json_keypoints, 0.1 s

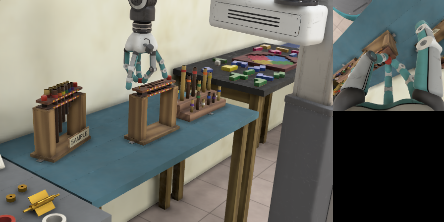R 487 172 832, 0 0 -100, 97 22 0, 12, tips 0 -14 146, 90 -29 145, 8 11 146, -9 11 146, -89 -29 145. Base. Camera -609 1001 1223, 71 -61 -34, -64 -77 5
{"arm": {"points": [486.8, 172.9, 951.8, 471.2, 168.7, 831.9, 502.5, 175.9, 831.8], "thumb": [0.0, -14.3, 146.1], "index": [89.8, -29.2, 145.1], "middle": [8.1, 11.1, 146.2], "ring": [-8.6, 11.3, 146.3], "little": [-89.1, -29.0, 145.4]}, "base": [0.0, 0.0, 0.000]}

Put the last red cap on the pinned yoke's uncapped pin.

{"arm": {"points": [487.8, 173.9, 946.9, 478.1, 171.1, 826.9, 497.6, 175.6, 826.9], "thumb": [0.0, -3.7, 140.2], "index": [89.6, -29.2, 145.2], "middle": [3.3, 4.1, 141.7], "ring": [-3.4, 4.3, 141.7], "little": [-89.0, -29.1, 145.5]}}
